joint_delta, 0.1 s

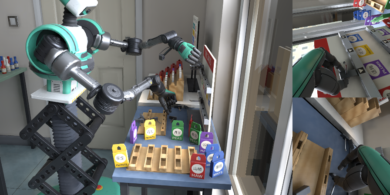R joints 58 14 -75 88 36 -54 -4, 499 116 40, 32 -10 -94, 32 95 1, 6, tips 15 32 124, 15 62 126, 7 43 74, -10 40 66, -22 39 60. L joints 75 39 -60 99 60 -45 -51, 644 49 302, 83 2 -55, -3 100 -1, 6, tips 15 -32 124, 16 -62 125, 6 -45 63, -10 -42 56, -22 -42 51. Torso joints 255. Base. Camera 528 -1213 583, -11 94 -33, 99 11 0

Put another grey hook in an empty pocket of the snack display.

R497498498491499507497502t500498500i499502500m500500500r500500500l500500500 L503494501484520503482494t501488496i502511496r499500500l500500500 B500500500
